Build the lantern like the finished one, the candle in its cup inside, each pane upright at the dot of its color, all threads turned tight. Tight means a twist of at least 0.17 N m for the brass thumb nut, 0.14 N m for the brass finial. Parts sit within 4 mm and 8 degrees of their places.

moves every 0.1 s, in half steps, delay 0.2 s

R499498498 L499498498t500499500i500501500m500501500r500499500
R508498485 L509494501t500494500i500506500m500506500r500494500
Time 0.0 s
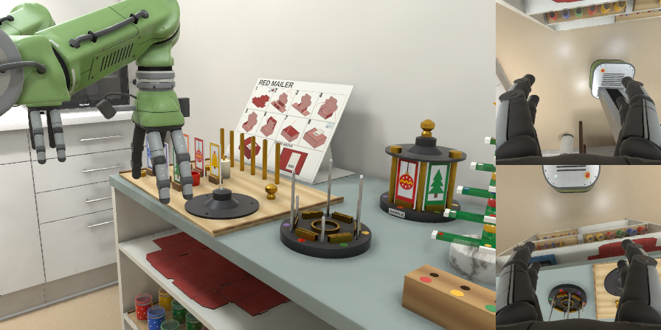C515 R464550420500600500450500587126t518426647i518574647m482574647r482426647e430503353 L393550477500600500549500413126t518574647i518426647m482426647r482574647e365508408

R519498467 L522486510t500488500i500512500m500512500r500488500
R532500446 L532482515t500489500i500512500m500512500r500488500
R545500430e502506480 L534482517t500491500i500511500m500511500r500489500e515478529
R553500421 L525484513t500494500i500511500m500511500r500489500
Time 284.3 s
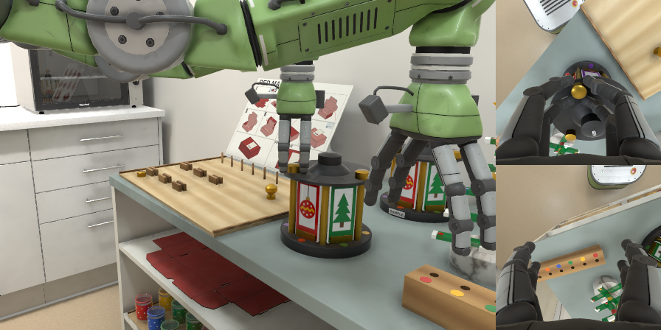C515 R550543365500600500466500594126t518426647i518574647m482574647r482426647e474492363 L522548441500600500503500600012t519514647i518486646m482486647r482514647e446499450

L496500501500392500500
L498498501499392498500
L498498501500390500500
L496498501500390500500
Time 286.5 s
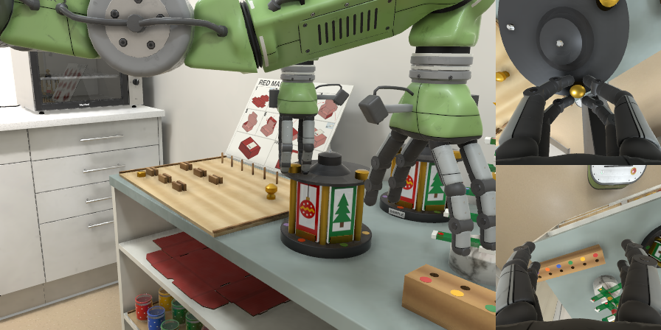C515 R550543365500600500466500594126t518426647i518574647m482574647r482426647e474492363 L522548441500600500500500400012t519514647i518486646m482486647r482514647e445486451

hold
hold
hold
Lt500494500i500504500m500505500r500495500
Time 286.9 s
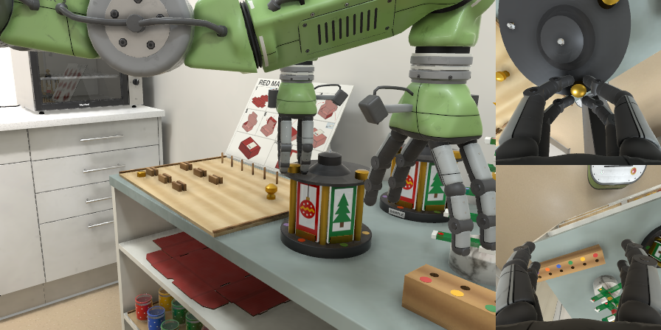C515 R550543365500600500466500594126t518426647i518574647m482574647r482426647e474492363 L522548441500600500500500400012t519514647i518486646m482486647r482514647e445486451

hold
Lt500494500i500504500m500505500r500495500
Lt500494500i500504500m500505500r500495500
L496498501500526500500t499500499i500504500m500505500r500495500
L496498501500568500500i500505500r500495500
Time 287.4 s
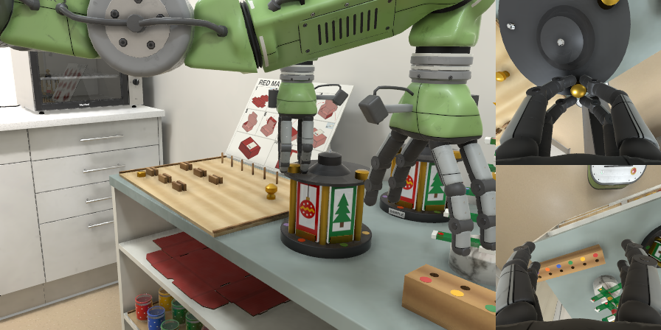C515 R550543365500600500466500594126t518426647i518574647m482574647r482426647e474492363 L522548441500600500500500400004t519509647i518489646m482491647r482509647e445486451

L496500501500598500500i500505500
L496498501500606500500t500493498i500508497m500509496r500491496
L496498499500608500500t500482492i500522487m500523486r500477486
L496498501500608500500t500474485i500533476m500535475r500466475
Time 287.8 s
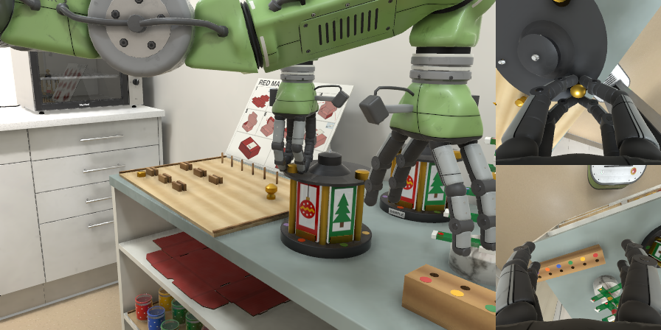C515 R551543365500600500466500594126t518426647i518574647m482574647r482426647e474492363 L522548441500600500448500414001t518509646i518492647m482493648r482506648e445487451

L496498501498608501500t500475484i500536474m500538473r500463473
L496498501498608501500m500537473
L496498501499608498500i500535475
L498498501499608498500m500535474r500466475
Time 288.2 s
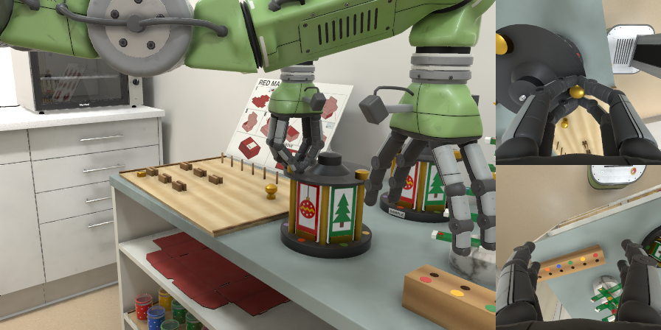C515 R550543365500600500466500594126t518426647i518574647m482574647r482426647e474492363 L522548441499600500402499479000t519503645i518494646m482496646r482504646e445490451

L498498501500608500500
L497498499500608500500
L497498499500608500500
L496498499500608500500
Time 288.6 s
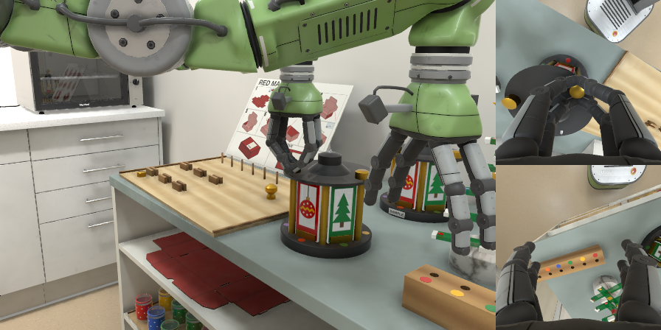C515 R550543365500600500466500594126t518426647i518574647m482574647r482426647e474492363 L522548441500600500412500547000t519503645i518494646m482496646r482504645e445494451

L496498499500608500500
L496498499500608500500r500464474
L496498499500608500500
L496498499500608500500
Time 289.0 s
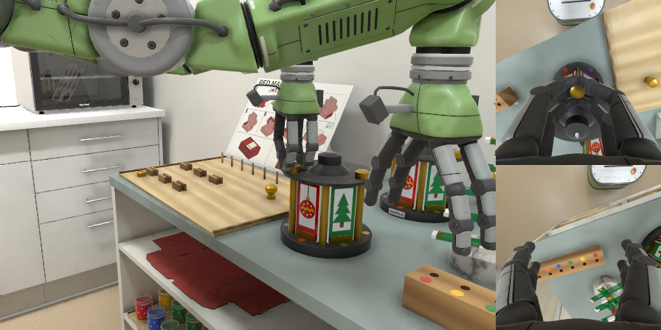C515 R551543365500600500466500594126t518426647i518574647m482574647r482426647e474492363 L522548441500600500484500599000t519503645i518494646m482496646r482505646e446497451

L496498499500608500500
L496498499500608500500
L494498500500608500500
L494498500500608500500
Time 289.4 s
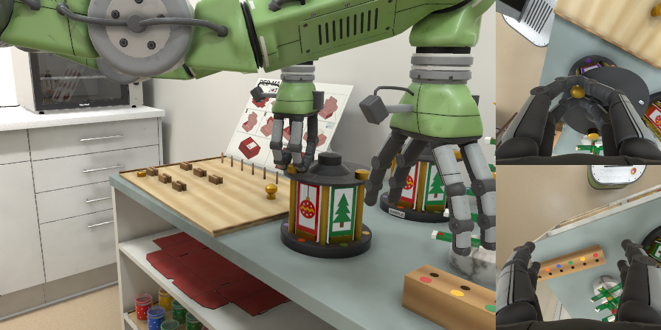C515 R550543365500600500466500594126t518426647i518574647m482574647r482426647e474492363 L522548441500600500561500579000t519503645i518494646m482496646r482505646e446500451

L496498501500608500500
L496500501500608500500
L498500501500608500500
L498500501500608500500
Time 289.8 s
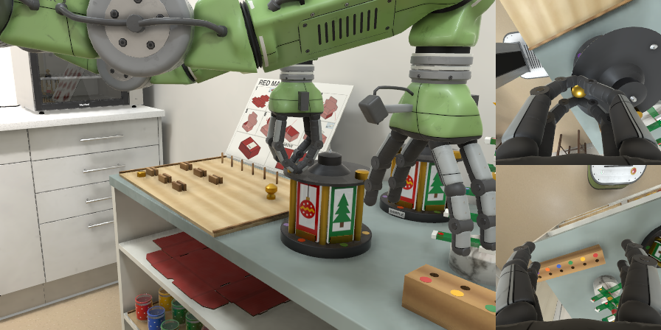C515 R550543365500600500466500594126t518426647i518574647m482574647r482426647e474492363 L522548441500600500598500520000t519503645i518494646m482496646r482505646e447503450

L498498501500608500500
L498498501500608500500
L497500499500582500500
L497500499500540500500
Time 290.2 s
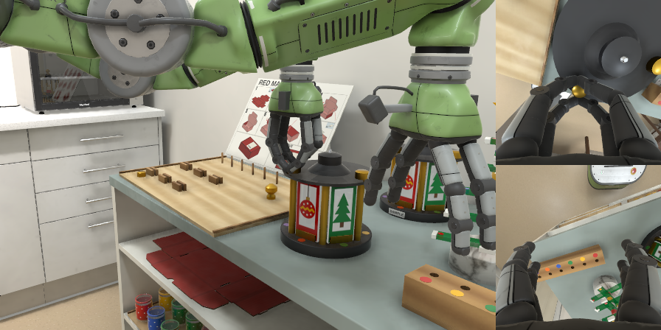C515 R550543365500600500466500594126t518426647i518574647m482574647r482426647e474492363 L522548441500600500576500434000t519503645i518494646m482496646r482505646e448506450

hold
hold
L497498499497488499500m500535474
L497498499497470499500t499484491i500526483m500526483r500473483
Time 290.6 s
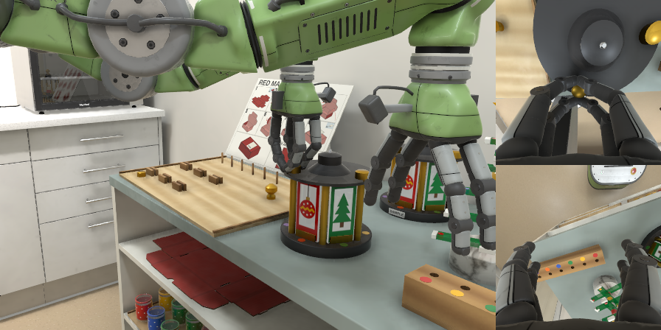C515 R550543365500600500466500594126t518426647i518574647m482574647r482426647e474492363 L522548441500600501554501416000t519503645i518494646m482496646r482505646e448508450

L497498499500438500500t499499498i500508495m500507495r500493495
L496500499500408500500t500510501i500494500m500493500r500507500
L496500499500394500500t500510502i500493501m500491501r500509501
L496498501500392500500
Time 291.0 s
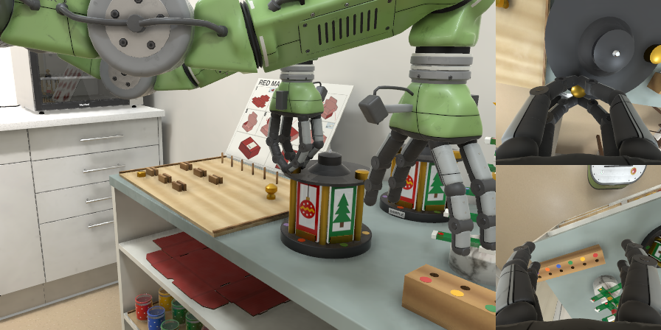C515 R550543365500600500466500594126t518426647i518574647m482574647r482426647e474492363 L522548441500600500579500438000t519505645i518494645m482494646r482505645e448507450

L496498501500392500500t500504501i500495501m500495501
L496498501500392500500
L499498503500394500500
L499500503500394500500
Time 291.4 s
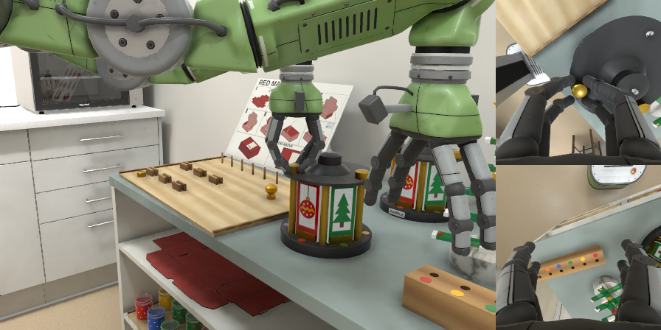C515 R550543365500600500466500594126t518426647i518574647m482574647r482426647e474492363 L521548441500600500599500515011t519514647i518487646m482486647r482513647e447503450

L498500501500394500500
L498498501500392500500
L496498501500392500500
L496498501500394500500
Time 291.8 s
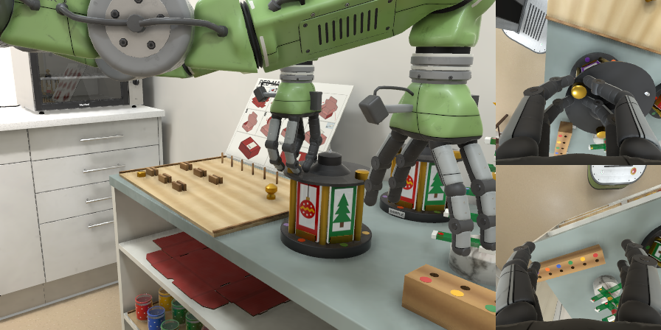C515 R550543365500600500466500594126t518426647i518574647m482574647r482426647e474492363 L522548441500600500558500582013t519514647i518486646m482486647r482513647e446499451

L498498501500394500500
L498500501500392500500
L498498501500394500500
L498498501500394500500
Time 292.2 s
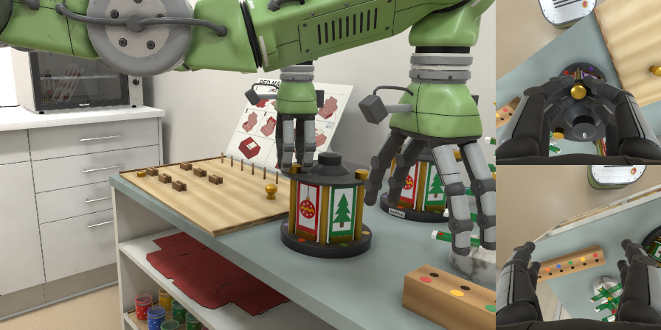C515 R550543365500600500466500594126t518426647i518574647m482574647r482426647e474492363 L522548441500600500491500600013t519514647i518486646m482486647r482513647e446495451

L496498501500394500500
L496500501500392500500
L496498501500392500500
L498498501500394500500
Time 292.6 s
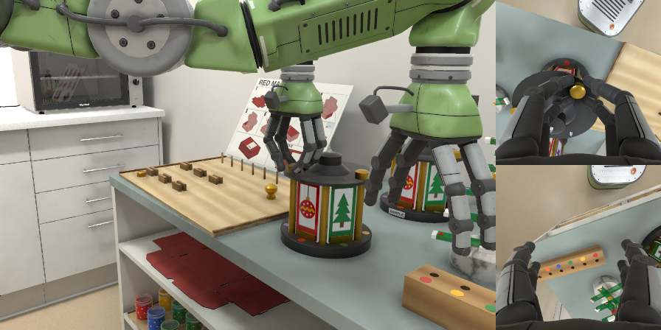C515 R550543365500600500466500594126t518426647i518574647m482574647r482426647e474492363 L522548441500600500422500562013t519514647i518486646m482486647r482513647e445490451

L498498501499394498500
L498498501501394497500
L496500501500392500500
L496498501500394500500
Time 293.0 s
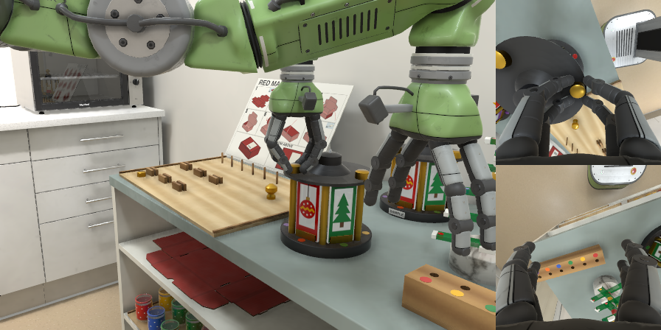C515 R550543365500600500466500594126t518426647i518574647m482574647r482426647e474492363 L522548441500600500403500476013t519514647i518486646m482486647r482513647e445486451

L498498501500394500500
L498498501500394500500
L498498501500392500500
L496500501500400500500
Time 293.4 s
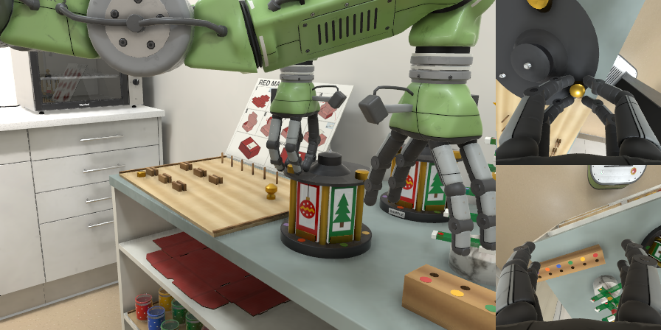C515 R550543365500600500466500594126t518426647i518574647m482574647r482426647e474492363 L522548441500600500450500413013t519514647i518486646m482486647r482513647e445482451

L496498501500438500500
L496498501500478500500
hold
L498500501
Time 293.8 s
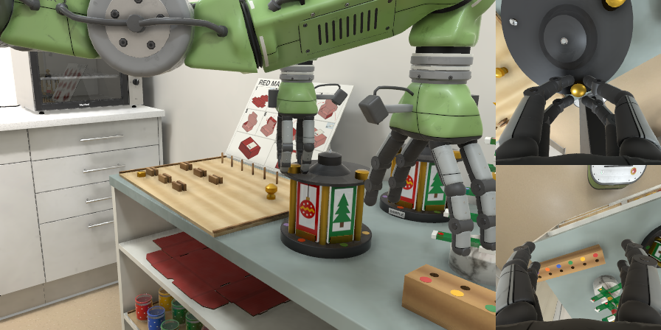C515 R550543365500600500466500594126t518426647i518574647m482574647r482426647e474492363 L522548441500600500506500400013t519514647i518486646m482486647r482513647e445480451

Lt500497500i500502500m500503500r500497500
Lt500495500i500505500m500505500r500495500
Lm500505500r500495500
Lt500495500i500505500m500505500r500495500
Lt500495500i500505500m500505500r500495500
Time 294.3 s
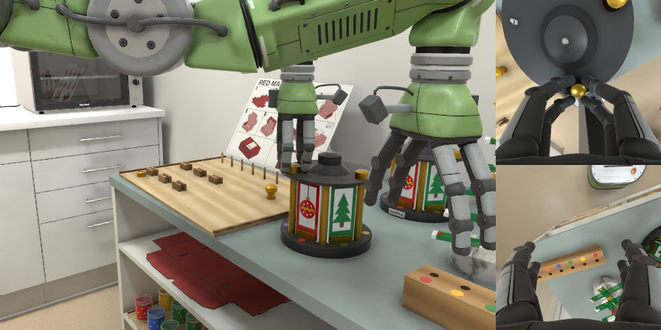C515 R550543365500600500466500594126t518426647i518574647m482574647r482426647e474492363 L522548441500600500506500400007t519511647i518488647m482489647r482511647e445480451

Lt500499500i500505500m500505500r500495500
Lt500493497i500511495m500511495r500490495
Lt500486493i500520489m500520489r500480489
L496498501500508500500
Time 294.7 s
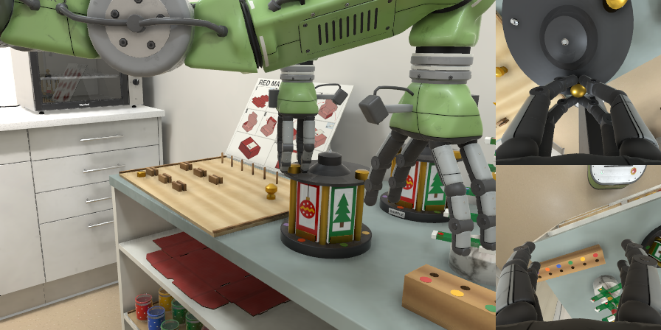C515 R550543365500600500466500594126t518426647i518574647m482574647r482426647e474492363 L522548441500600500506500400000t519508647i518492647m482493647r482506647e445480451

L496498499500546500500t500485492i500521488m500522487r500477487
L496498499499586498500t499483491i500525486m500526485r500474485
L496498499499604498500t499481489i500528483m500529482r500471482
L496498501500608500500t499479488i500531480m500532479r500468479
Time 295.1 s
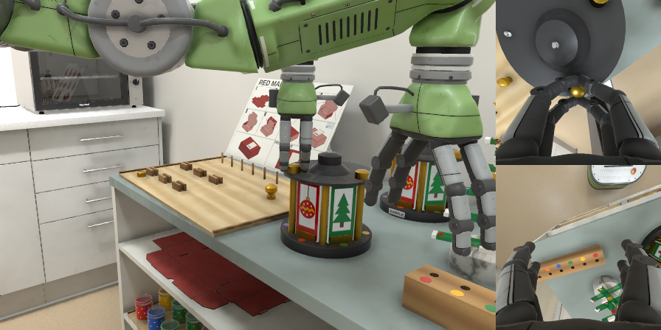C515 R551543365500600500466500594126t518426647i518574647m482574647r482426647e474492363 L522548441500600500482500402000t519505646i518494646m482495646r482505646e445481451

L496498501500610500500t500477485i500535476m500535475r500465475
L496498501500610500500t500476484i500536474m500536474r500464473
L496498501500608500500
L496498501500608500500i500536475r500464474
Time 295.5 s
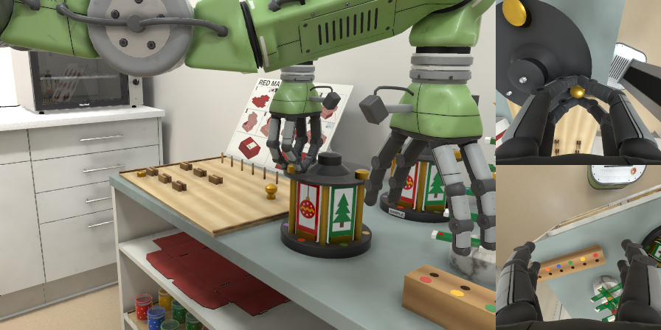C515 R550543365500600500466500594126t518426647i518574647m482574647r482426647e474492363 L522548441500600500422500437000t519504645i518494646m482495646r482505646e445484451

L498498501500610500500
L498498501498610501500
L497498499498608501500
L496498499499608498500
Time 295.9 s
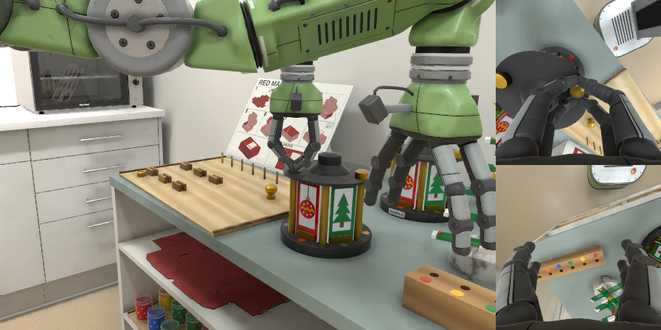C515 R550543365500600500466500594126t518426647i518574647m482574647r482426647e474492363 L522548441500600500403500524000t519503645i518494646m482495646r482505646e445487451

L496498499499608498500
L496500499500610500500
L497498499500608500500
L496498499500608500500
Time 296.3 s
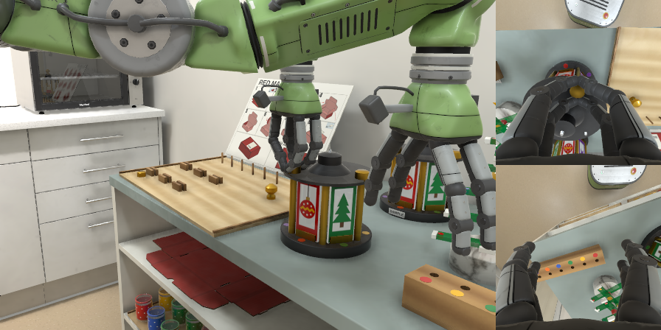C515 R551543365500600500466500594126t518426647i518574647m482574647r482426647e474492363 L522548441500600500442500582000t519503645i518494646m482495646r482505646e445491451

L496498499500610500500
L496498499500610500500
L496498499500608500500
L496500499500608500500
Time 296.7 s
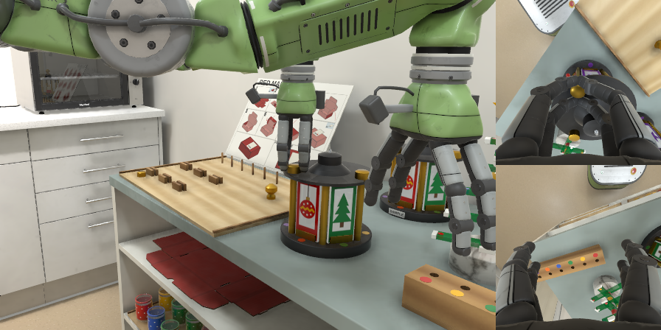C515 R551543365500600500466500594126t518426647i518574647m482574647r482426647e474492363 L522548441500600500521500598000t519504645i518494646m482495646r482505646e446494451

L496500499500608500500
L496498501500608500500
L496498501500608500500
L496498501500610500500
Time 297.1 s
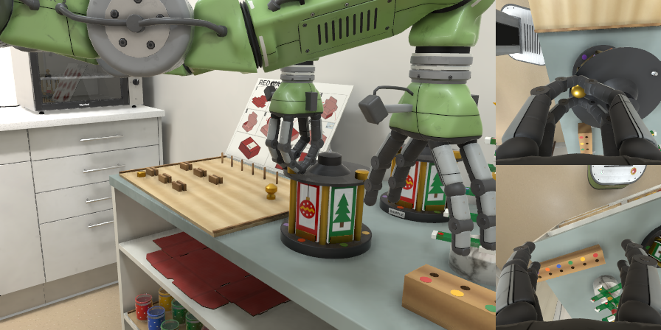C515 R550543365500600500466500594126t518426647i518574647m482574647r482426647e474492363 L522548441500600500585500552000t519504645i518494646m482495646r482505646e446498451

L498498501500610500500
L498498501499608498500
L498500501499608498500
L498500501500600500500
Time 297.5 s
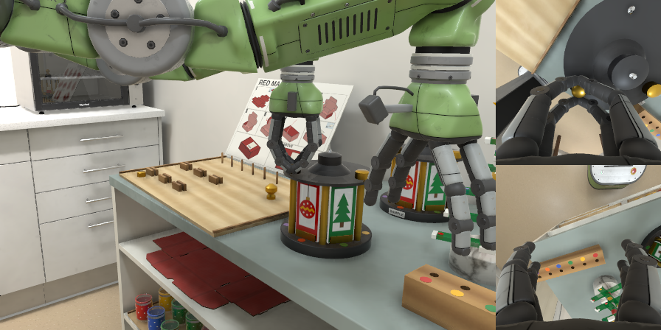C515 R550543365500600500466500594126t518426647i518574647m482574647r482426647e474492363 L522548441499600500596501472000t519503645i518494646m482495646r482505646e447501450

L497498499500562500500
L497498499500522500500
hold
hold
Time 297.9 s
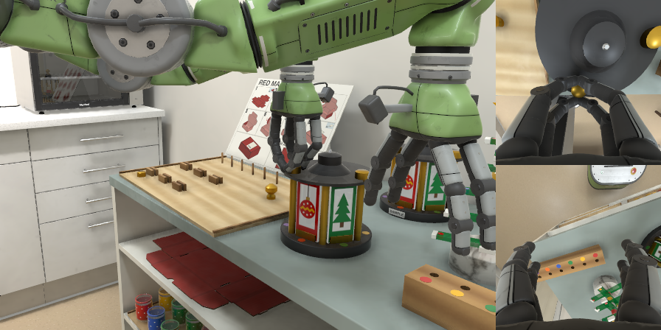C515 R550543365500600500466500594126t518426647i518574647m482574647r482426647e474492363 L522548441500600500557500418000t519503645i518494646m482495646r482505646e447504450

L496498499500488500500t499479487i500533478m500532477r500467477
L496498499500472500500t499491494i500518489m500517489r500482489
L497500499500438500500t499505500i500499499m500498499r500502499
L496500499500408500500t500510502i500492501m500491501r500509501
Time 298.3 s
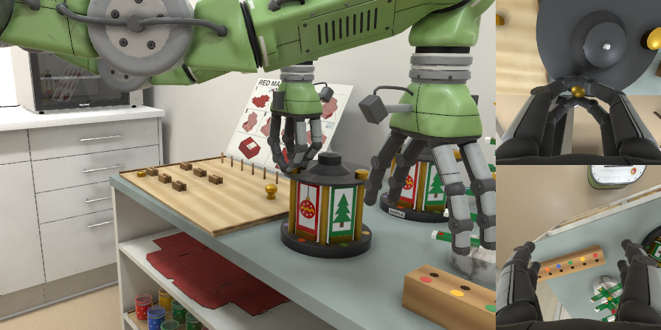C515 R550543365500600500466500594126t518426647i518574647m482574647r482426647e474492363 L522548441500600500562500421000t519504645i518494646m482495646r482505646e447504450

L496498501500394500500
L496498501500392500500i500492501
L498498501500392500500t500502500i500496501
L498498501500392500500
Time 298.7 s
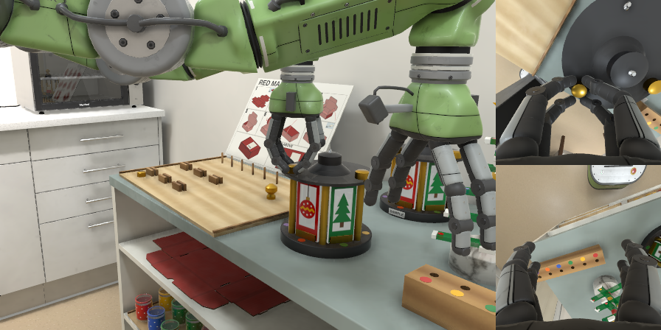C515 R550543365500600500466500594126t518426647i518574647m482574647r482426647e474492363 L522548441500600500597500477009t519513647i518488646m482488646r482512646e447501450

L498500501500392500500r500501500
L497500503500392500500
L497498503502392499500i500501500
L498498501502392499500
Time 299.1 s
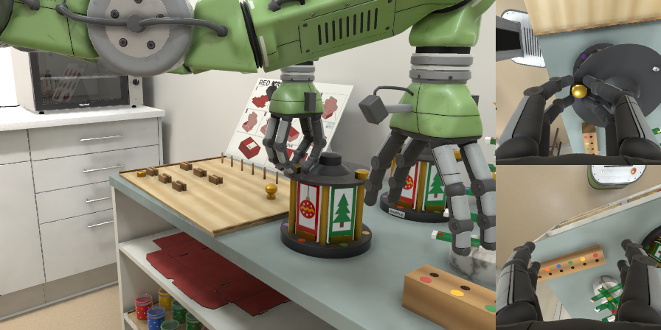C515 R550543365500600500466500594126t518426647i518574647m482574647r482426647e474492363 L522548441499600500583501555013t519514646i518485647m482486647r482514647e446497451

L497498499500392500500
L498498501500392500500
L496498501500392500500e500490500
L498498501499392498500
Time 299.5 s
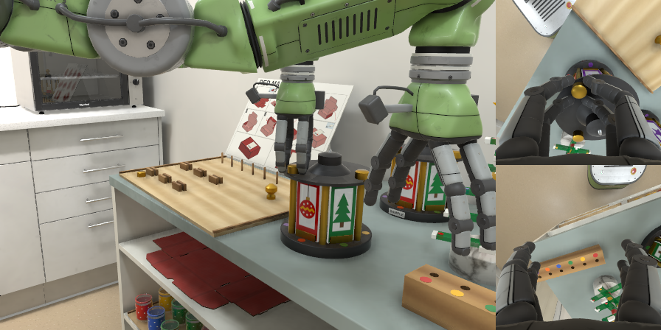C515 R550543365500600500466500594126t518426647i518574647m482574647r482426647e474492363 L522548441499600500517500599012t519514646i518486647m482486647r482514647e446492451

L498500501499392498500
L496500501500392500500e500492500
L496498501500392500500
L498498501500392500500
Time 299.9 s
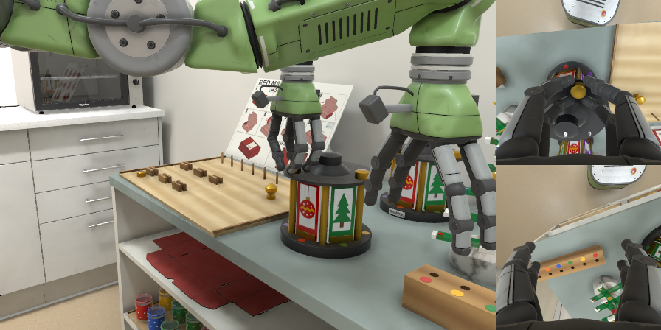C515 R550543365500600500466500594126t518426647i518574647m482574647r482426647e474492363 L522548441500600500439500580012t519514646i518486647m482486647r482514647e445490451

L498498501500392500500
L498498501500392500500
L496498501500392500500
L496498501499392498500
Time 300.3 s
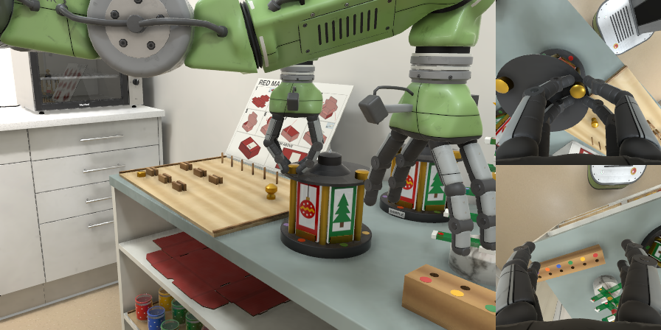C515 R550543365500600500466500594126t518426647i518574647m482574647r482426647e474492363 L522548441500600500402500520012t519514646i518486647m482486647r482514647e445487451

L496500501500392500500
L498498501500392500500
L498498501500392500500
L498500501500392500500
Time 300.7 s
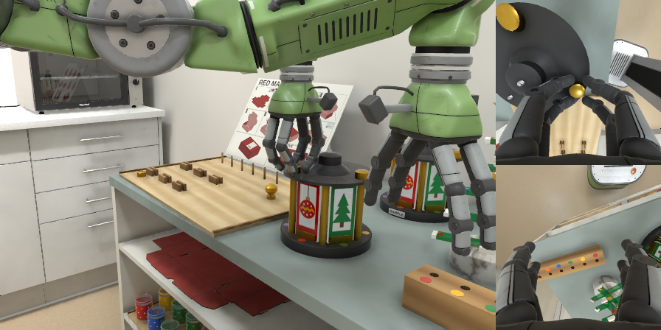C515 R550543365500600500466500594126t518426647i518574647m482574647r482426647e474492363 L521548441500600500418500443012t519514646i518486647m482486647r482514647e445483451

L498498501502392499500
L496498501502400499500
L496500501500438500500
hold
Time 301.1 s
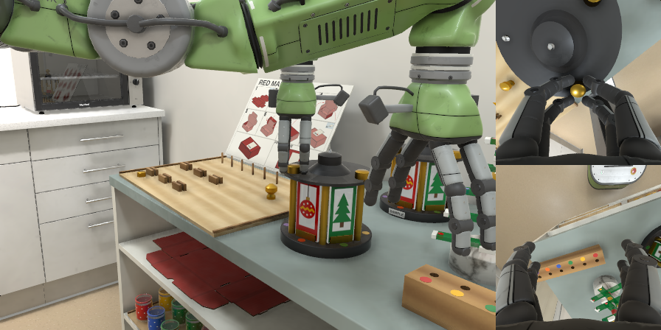C515 R550543365500600500466500594126t518426647i518574647m482574647r482426647e474492363 L522548441500600500495500400012t519514646i518486647m482486647r482514647e445480451

L498498501
Le498550501
Le498510501
hold
Lt500497500i500503500m500503500r500497500
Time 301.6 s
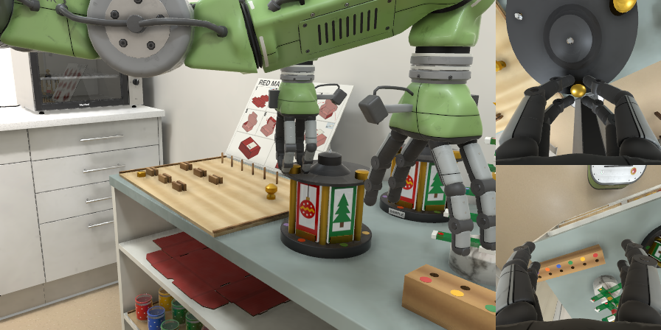C515 R550543365500600500466500594126t518426647i518574647m482574647r482426647e474492363 L522548441500600500513500401012t519514646i518486647m482486647r482514647e445480451

Lt500495500i500505500m500505500r500495500
Li500505500m500505500r500495500
Lt500495500i500506500m500505500r500495500
Lt500495500i500506500m500505500r500495500
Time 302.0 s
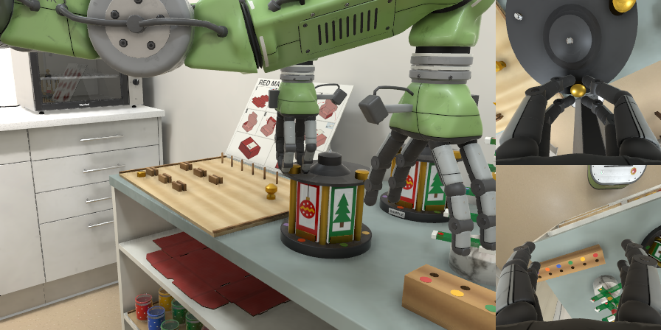C515 R550543365500600500466500594126t518426647i518574647m482574647r482426647e474492363 L522548441500600500513500401008t519512647i518488647m482488647r482512647e445481451

Lt500495500m500505500r500495500
Lt500492496i500513494m500512495r500488495
Lt500486493i500521489m500520490r500480490
L496500501500506500500t500486493i500522489m500520489r500480489
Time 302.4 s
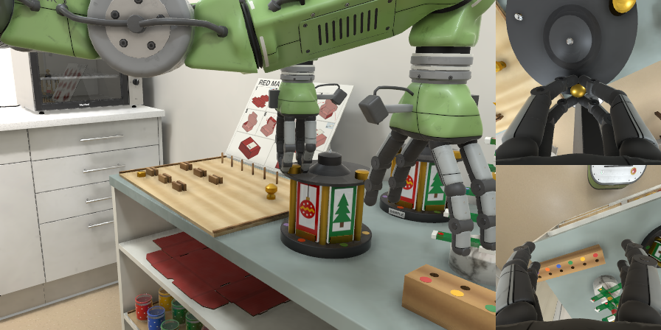C515 R550543365500600500466500594126t518426647i518574647m482574647r482426647e474492363 L522548441500600500513500401000t519506647i518493648m482493647r482507647e445481451

L496498501500544500500t499484492i500524487m500523487r500477487
L496498499500586500500t499482490i500528483m500526484r500473484
L496498499499606498500t499480488i500531480m500530481r500470481
L496498501500608500500t500478487i500534477m500533478r500467478
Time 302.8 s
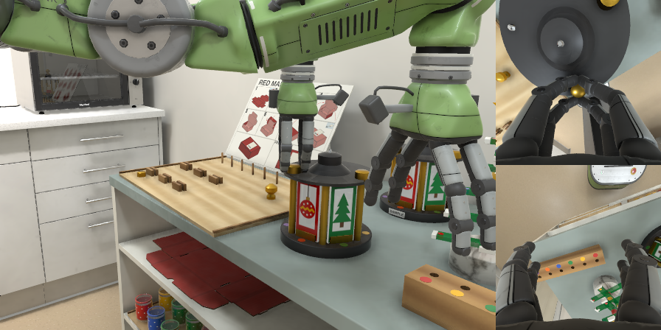C515 R550543365500600500466500594126t518426647i518574647m482574647r482426647e474492363 L522548441500600500490500401000t519504646i518494647m482495646r482505646e445481451

L496498501500610500500t500476485i500537474m500536475r500464475
L496498501498610501500t500475484i500539472m500537473r500463473
L496498501498608501500
L496498501500608500500
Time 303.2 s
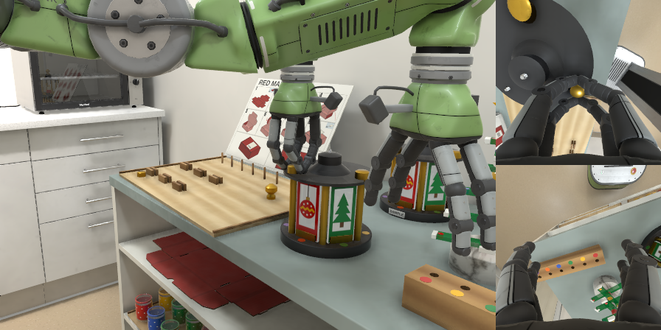C515 R550543365500600500466500594126t518426647i518574647m482574647r482426647e474492363 L522548441500600500420500440000t519503645i518494647m482496646r482505646e445485451

L496498501500610500500
L498498501500610500500
L498498501500610500500
L496498499500610500500
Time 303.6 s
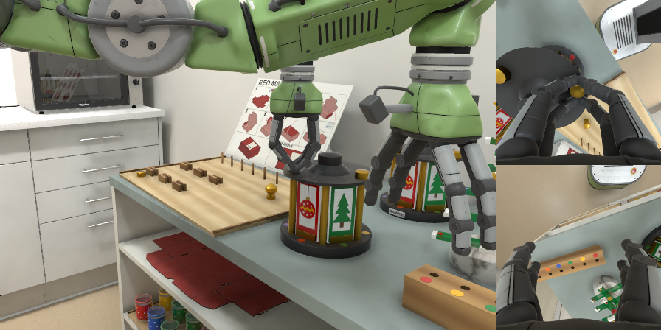C515 R550543365500600500466500594126t518426647i518574647m482574647r482426647e474492363 L522548441500600500401500517000t519503645i518494647m482496646r482505646e445488451

L497498499500610500500
L497498499498608501500
L496498499498608501500
L496498499500608500500
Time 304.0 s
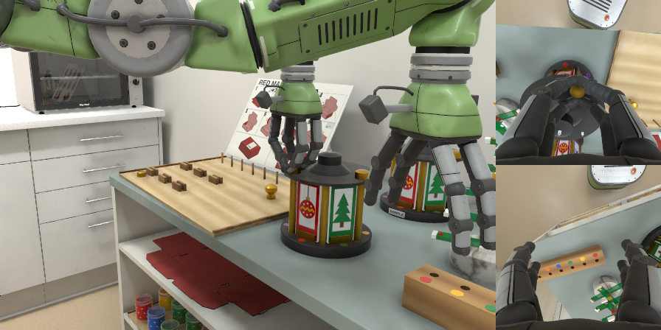C515 R550543365500600500466500594126t518426647i518574647m482574647r482426647e474492363 L522548441500600500446499584000t519503646i518494647m482496646r482505646e445491451

L495498497500610500500
L495498497500610500500
L496498499500610500500
L496498499500608500500
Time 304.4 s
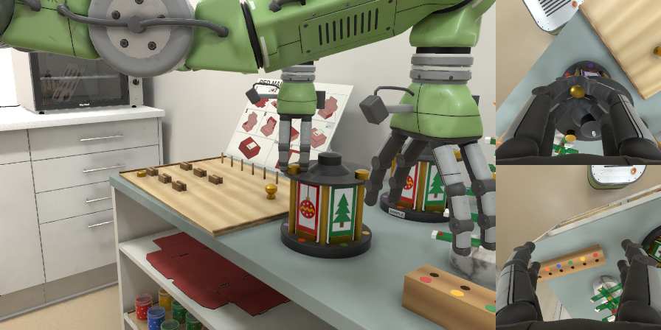C515 R551543365500600500466500594126t518426647i518574647m482574647r482426647e474492363 L522548441499600500524500597000t519503646i518494647m482496646r482505646e446495451

L496500499500608500500
L496498501500610500500
L496498501498610501500
L498500501498608501500
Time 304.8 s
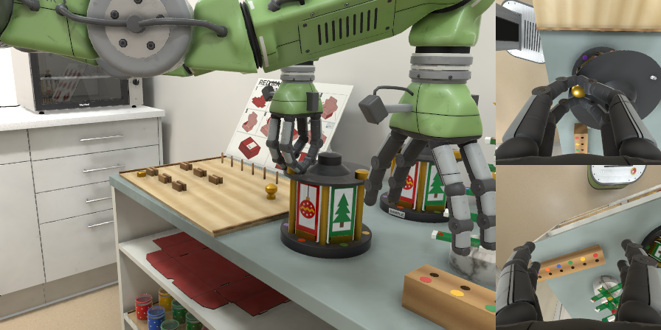C515 R550543365500600500466500594126t518426647i518574647m482574647r482426647e474492363 L522548441500600501588500548000t519503646i518494647m482496646r482505646e446498450

L498498501499608498500
L498498501499610498500
L498498501500610500500
L498498501500602500500
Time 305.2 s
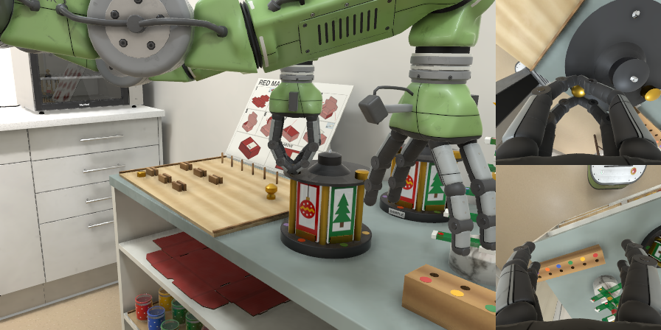C515 R550543365500600500466500594126t518426647i518574647m482574647r482426647e474492363 L522548441500600500595500469000t519503645i518494647m482496646r482505646e447502450

L497498499500564500500
hold
Lt499478486i500536475m500534477r500466476e510538499
Lt499477485i500537474m500535475r500464475
